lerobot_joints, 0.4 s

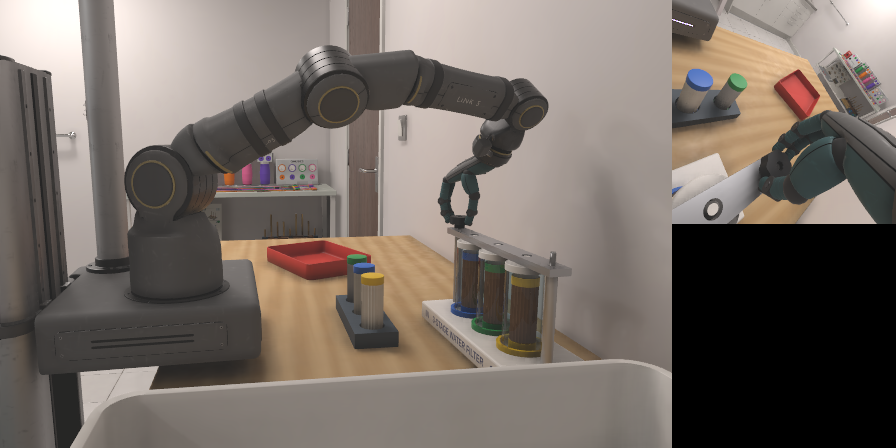R joints 23 55 45 55 0 90 -104, 531 73 186, 0 0 -100, -42 91 0, 27, tips 13 19 105, 20 58 105, 5 59 105. Torso joints 582. Base. Camera 144 -812 328, 18 97 -16, 98 -19 0
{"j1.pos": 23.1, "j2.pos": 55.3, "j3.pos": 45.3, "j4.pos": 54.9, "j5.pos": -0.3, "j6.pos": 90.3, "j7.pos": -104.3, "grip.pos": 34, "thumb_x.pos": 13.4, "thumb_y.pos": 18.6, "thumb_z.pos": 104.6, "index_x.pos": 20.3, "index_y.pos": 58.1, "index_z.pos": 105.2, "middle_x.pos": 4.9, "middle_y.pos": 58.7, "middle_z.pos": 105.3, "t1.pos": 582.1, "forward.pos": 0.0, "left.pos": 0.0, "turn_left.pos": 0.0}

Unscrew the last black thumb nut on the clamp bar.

{"j1.pos": 27.0, "j2.pos": 50.9, "j3.pos": 45.3, "j4.pos": 63.0, "j5.pos": 3.0, "j6.pos": 81.8, "j7.pos": -98.1, "grip.pos": 37, "thumb_x.pos": 13.4, "thumb_y.pos": 17.6, "thumb_z.pos": 104.6, "index_x.pos": 20.3, "index_y.pos": 59.1, "index_z.pos": 105.2, "middle_x.pos": 4.9, "middle_y.pos": 59.7, "middle_z.pos": 105.3, "t1.pos": 582.2, "forward.pos": -0.1, "left.pos": 0.1, "turn_left.pos": 0.0}
